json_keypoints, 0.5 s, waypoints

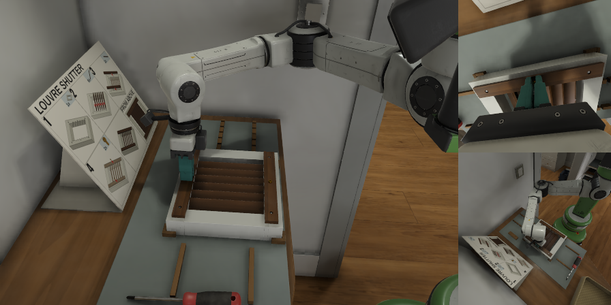R 780 -164 72, 0 0 -100, -11 -99 0, 8. Base. Camera 706 558 617, -3 -83 -56, -100 2 2
{"arm": {"points": [780.0, -164.2, 192.0, 781.4, -150.6, 72.0, 778.4, -178.1, 72.0]}, "base": [0.0, 0.0, 0.000]}

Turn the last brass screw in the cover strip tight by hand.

{"arm": {"points": [780.0, -164.5, 191.6, 786.3, -156.8, 71.6, 773.8, -172.3, 71.6]}, "base": [0.1, 0.0, 0.000]}
